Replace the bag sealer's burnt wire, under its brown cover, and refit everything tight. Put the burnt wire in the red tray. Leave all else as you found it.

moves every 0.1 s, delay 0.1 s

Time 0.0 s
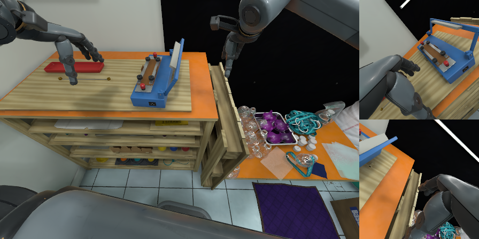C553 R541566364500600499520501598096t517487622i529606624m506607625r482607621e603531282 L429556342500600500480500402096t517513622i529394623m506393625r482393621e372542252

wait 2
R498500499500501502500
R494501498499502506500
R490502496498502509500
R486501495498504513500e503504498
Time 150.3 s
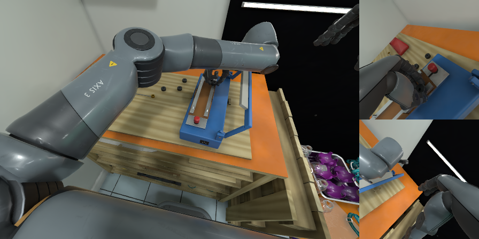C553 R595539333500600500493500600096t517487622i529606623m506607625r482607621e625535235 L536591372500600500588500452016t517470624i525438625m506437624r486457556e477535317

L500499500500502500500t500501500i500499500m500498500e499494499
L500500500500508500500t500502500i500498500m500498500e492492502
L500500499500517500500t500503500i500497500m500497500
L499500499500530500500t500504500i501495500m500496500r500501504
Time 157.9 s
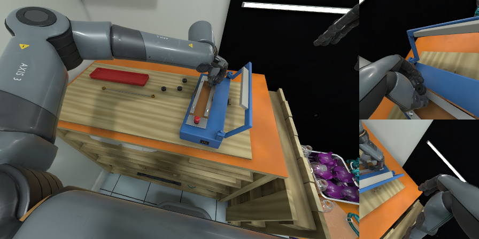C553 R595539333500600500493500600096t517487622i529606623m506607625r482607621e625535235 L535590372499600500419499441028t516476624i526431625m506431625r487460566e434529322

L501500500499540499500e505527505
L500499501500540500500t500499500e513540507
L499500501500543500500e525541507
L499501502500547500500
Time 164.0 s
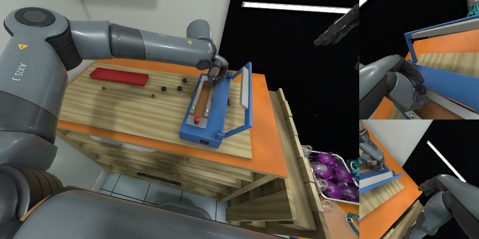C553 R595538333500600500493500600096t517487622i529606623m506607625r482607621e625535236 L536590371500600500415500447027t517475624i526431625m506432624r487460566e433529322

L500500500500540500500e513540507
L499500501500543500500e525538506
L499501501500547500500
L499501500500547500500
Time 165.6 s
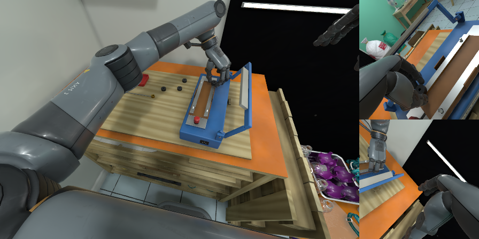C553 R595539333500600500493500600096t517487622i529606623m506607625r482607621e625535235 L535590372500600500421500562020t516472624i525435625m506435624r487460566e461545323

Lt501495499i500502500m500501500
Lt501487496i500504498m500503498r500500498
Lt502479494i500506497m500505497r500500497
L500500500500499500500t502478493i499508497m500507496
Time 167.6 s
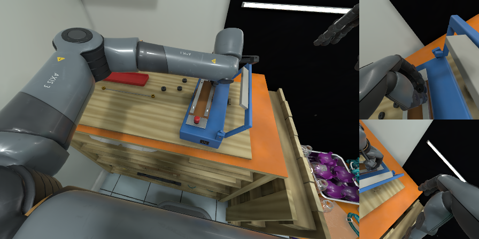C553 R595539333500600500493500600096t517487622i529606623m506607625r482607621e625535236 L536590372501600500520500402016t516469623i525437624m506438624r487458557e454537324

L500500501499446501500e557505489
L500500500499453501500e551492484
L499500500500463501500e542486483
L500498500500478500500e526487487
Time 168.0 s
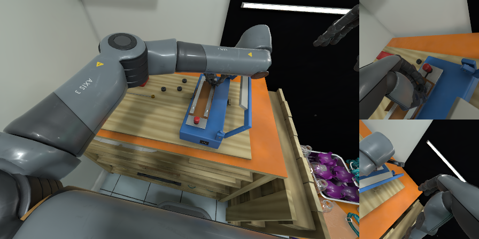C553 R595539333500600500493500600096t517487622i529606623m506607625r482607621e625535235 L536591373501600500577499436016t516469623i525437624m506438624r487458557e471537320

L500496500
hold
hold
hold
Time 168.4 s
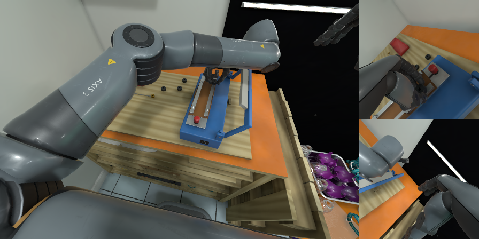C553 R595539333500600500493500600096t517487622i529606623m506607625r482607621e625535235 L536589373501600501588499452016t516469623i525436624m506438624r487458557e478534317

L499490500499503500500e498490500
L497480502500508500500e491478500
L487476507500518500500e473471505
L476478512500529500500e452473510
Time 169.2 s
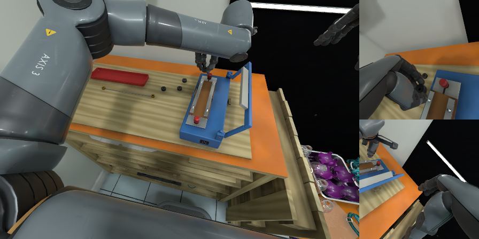C553 R595538333500600500493500600096t517487622i529606623m506607625r482607621e625535235 L523579380500600500546500411016t516469623i525436624m506438624r487458557e450521321

L465511520500542500500
L465513521500542500500
L465516520500540500500
L466519520499539499500
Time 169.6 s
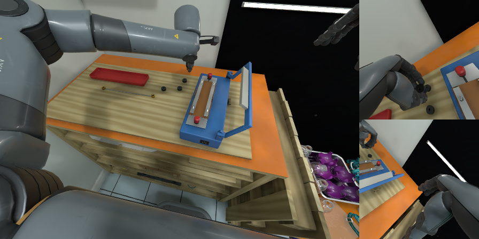C553 R595538333500600500493500600096t517487622i529606623m506607625r482607621e625535235 L507583389500600500484500401016t516469623i525436624m506438624r487458557e424525319

L470519518499537499500e480511494
L473520517500534500500
L475522515501533500500
L477525514500533500500e502535506
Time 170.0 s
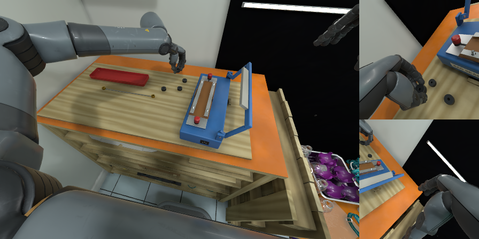C553 R595539333500600500493500600096t517487622i529606623m506607625r482607621e625535235 L493593398500600500430500429016t516469623i525436624m506438624r487458557e414533316

L478529513500532500500e509542509
L484530509500526500500
L490527505500519500500
L496521501500511500500
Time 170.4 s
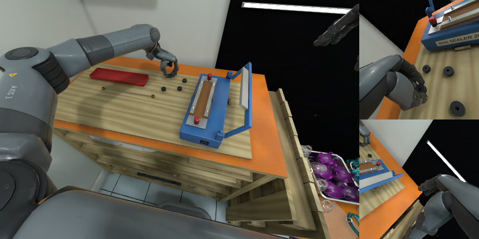C554 R595539333500600500493500600096t517487622i529606623m506607625r482607621e625535235 L484606402501600499407501465016t516469623i525436624m506438624r487458557e420548319

L499515500
L500508500
hold
hold
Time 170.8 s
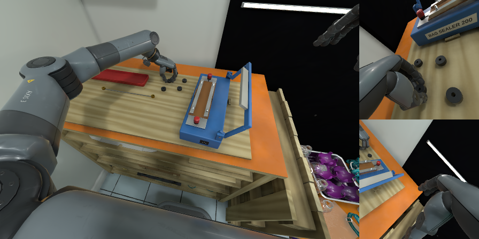C553 R595539333500600500493500600096t517487622i529606623m506607625r482607621e625535235 L484611403501600499404501470016t516469623i525436624m506438624r487458557e421550320

hold
Lt502487496i499507498m500506497r500499500
Lt500496499i500502499m500502499r500499500
Lt500501500i500499500m500499500r500501500
Lt500501500i500499500m500498500r500501500
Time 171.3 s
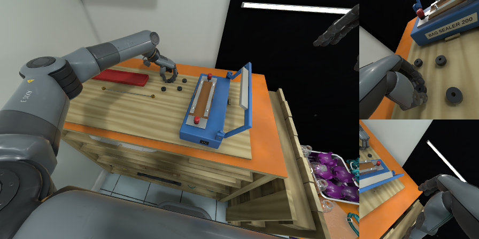C553 R595539333500600500493500600096t517487622i529606623m506607625r482607621e625535235 L484611403501600499405501470017t517470623i525436624m506437624r486457557e421550320

Lt500501500i500498500m500498500
Lt500502500i500498500m500498500
Lt500507500i501494500m500493500r500500502
Lt500512500i501489500m500488500r500501505
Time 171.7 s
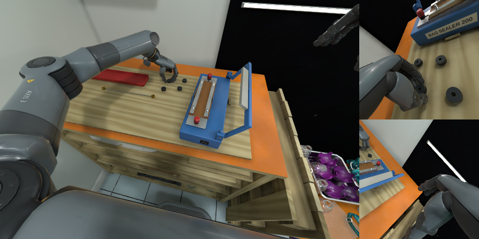C553 R595539333500600500493500600096t517487622i529606623m506607625r482607621e625535235 L484611403501600499405500470022t516472623i525433624m506434624r487458557e421550320

Lt500515500i501485500m500484500r500501505
Lt500517500i502483500m500483500r500501506
Lt500518500i502482500m500483500r500500505
Lt500518500i502483500m500483500r500500504
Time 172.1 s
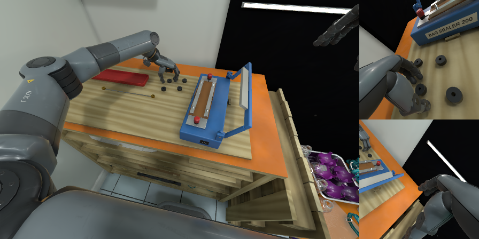C553 R595539333500600500493500600096t517487622i529606623m506607625r482607621e625535235 L484611403501600499405500470053t516488624i527418625m506418624r487460563e421550320

hold
Lm500494500
Li500499500
hold
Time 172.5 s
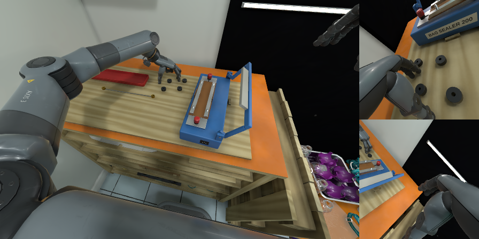C553 R595539333500600500493500600096t517487622i529606623m506607625r482607621e625535235 L484611403501600499405500470088t516506624i528401625m506401624r487460566e421550320

L500498500
L500490500
L500480499501501500500
L502470497500503500500
L506462492500505500500e498483500
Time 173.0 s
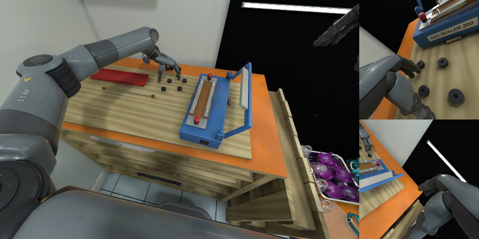C553 R595539333500600500493500600096t517487622i529606623m506607625r482607621e625535235 L484605403501600500404501471088t516506624i528401625m506401624r487460566e420547320

L514458483500508500500e496478498
L522460473500511500500
L528467466500513500500
L532475461499514500500
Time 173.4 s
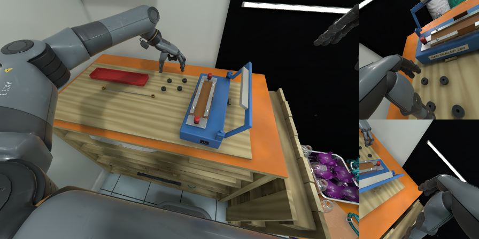C553 R595539333500600500493500600096t517487622i529606623m506607625r482607621e625535235 L489590396501600500402501482088t516506624i528401625m506401624r487460566e418540319

L535484458499514500500
L536490457500514500500
L536495456500514500500e505496502
L536499456499514500500e510496504
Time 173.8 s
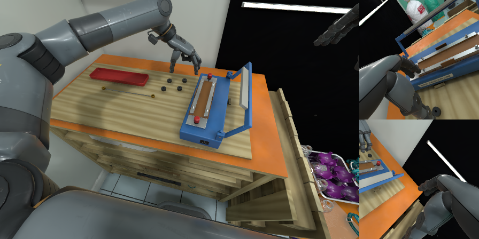C553 R595539333500600500493500600096t517487622i529606623m506607625r482607621e625535235 L504582378500600500400500504088t516506624i528401625m506401624r487460566e418537319

L535504457499514500500e511499504
L531507462500513500500
L522508473500509499500
L514509483499506499500
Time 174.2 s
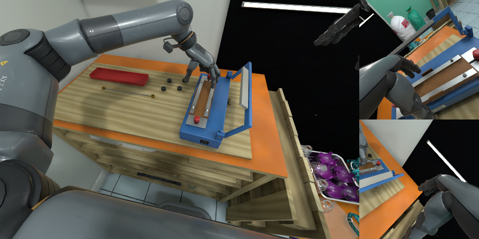C553 R595538333500600500493500600096t517487622i529606623m506607625r482607621e625535236 L521583358500600500403500526088t516506624i528401625m506401624r487460566e423537321

L506505493
L501502498
hold
hold
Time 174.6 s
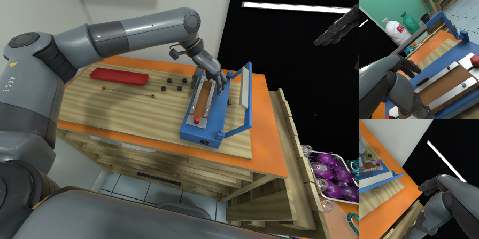C553 R595538333500600500493500600096t517487622i529606623m506607625r482607621e625535235 L523585355500600499404501529088t516506624i528401625m506401624r487460566e424538321

L500505500
L500510500
L500512500
L500512501
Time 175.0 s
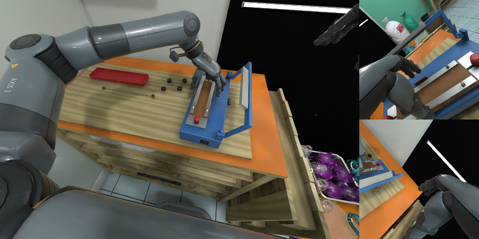C553 R595538333500600500493500600096t517487622i529606623m506607625r482607621e625535235 L523588355500600499404501529088t516506624i528401625m506401624r487460566e424540321

L500511500
L499509500
L499506500
L500502500
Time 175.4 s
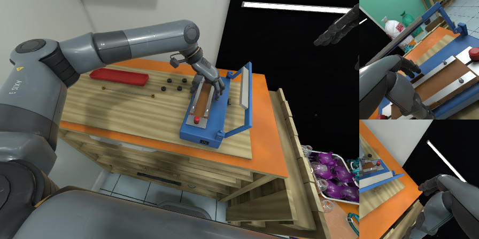C553 R595538333500600500493500600096t517487622i529606623m506607625r482607621e625535235 L523592355501600499404501529088t516506624i528401625m506401624r487460566e424541321

hold
hold
Lt501497500i500503500m500503500
Lt501495500i500505500m500505500
Li500505500m500505500
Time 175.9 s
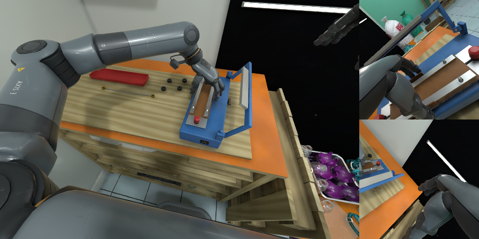C553 R595538333500600500493500600096t517487622i529606623m506607625r482607621e625535235 L523593355501600499404501529085t517504624i528403625m506403624r487460566e424542321

Lt500496500i500505500m500505500
Lt500496500i500505500m500505500
Lt500496500i500505500m500505500
Lt500501500i500501500m500501500
Lt500495500i500502500m500502500
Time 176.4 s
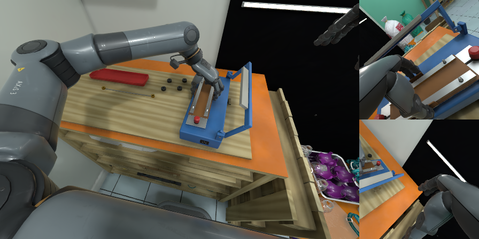C553 R595538333500600500493500600096t517487622i529606623m506607625r482607621e625535235 L523593355501600499404501529074t517499624i528409625m506409624r487460566e424542321

Lt500487501i500505501m500505500r500500497
Lt500482501i499508501m500507500
L500499500m500508499r500500497
L500495500t501484500i499509500m500509499r500500497
L500490500r500500497
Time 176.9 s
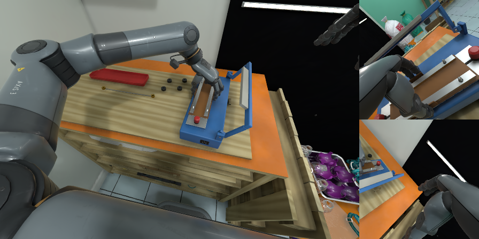C553 R595538333500600500493500600096t517487622i529606623m506607625r482607621e625535235 L523592355500600499404501529071t517497624i528410625m506409625r487460563e424542321

L500486500r500500497e501491500
L499485499r500500497
L494482498501501500500
L486480497500503500500r500499498
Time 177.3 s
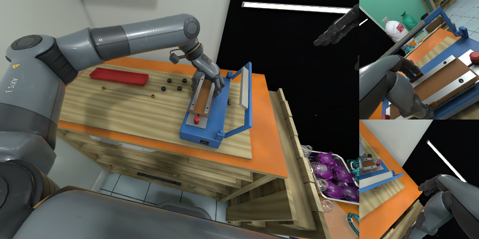C553 R595539333500600500493500600096t517487622i529606623m506607625r482607621e625535235 L523587355500600500404501529071t517498624i527410625m506410624r487459559e423538321

L471477494500505500500
L457478491500507500500
L447486489500509500500r500499499e464493481
L444497488499510501500e464494478
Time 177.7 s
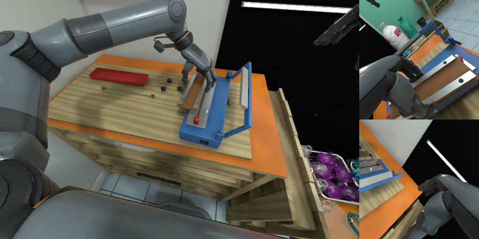C553 R595539333500600500493500600096t517487622i529606623m506607625r482607621e625535235 L508578352501600500407501538071t517498624i527410625m506410624r487458558e410535315

L449515489499509501500
L457533492499508500500
L469547494499507500500
L480553496500505501500
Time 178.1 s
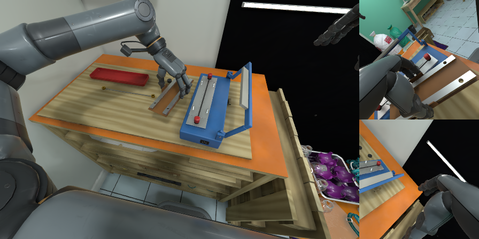C553 R595539333500600500493500600096t517487622i529606623m506607625r482607621e625535235 L487587348501600500413501549071t517498624i527410625m506410624r487458557e399539307

L490549498500504501500e498516500
L496540499500503500500e501512501
L499528499e502509503
L500518499
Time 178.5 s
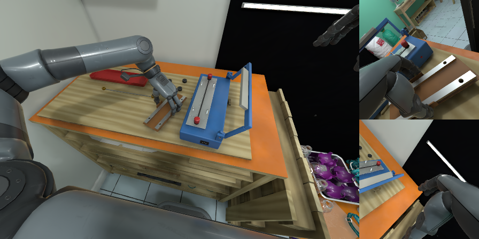C553 R595539333500600500493500600096t517487622i529606623m506607625r482607621e625535235 L484606347501600499416501554071t517498624i527410625m506410624r487458557e398544307

L500508500
hold
hold
hold
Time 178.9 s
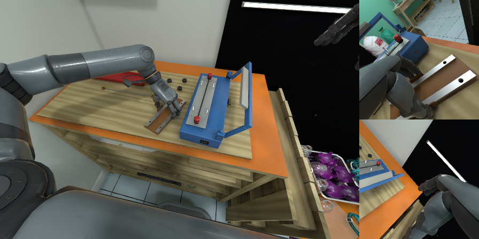C553 R595538333500600500493500600096t517487622i529606623m506607625r482607621e625535235 L483610347500600500416501554071t517498624i527410625m506410624r487458557e399546307

L500500500t501488500i500506500m500506500
Lt500496500i500502500m500502500
Lt500501500i500499500m500499500
Lt500501500i500499500m500499500
Lt500502500i500498500m500498500
Lt500502500i500498500m500498500
Lt500505500i501494500m500494500r500501501
Lt500503500r500501505
Lm500496500r500501505
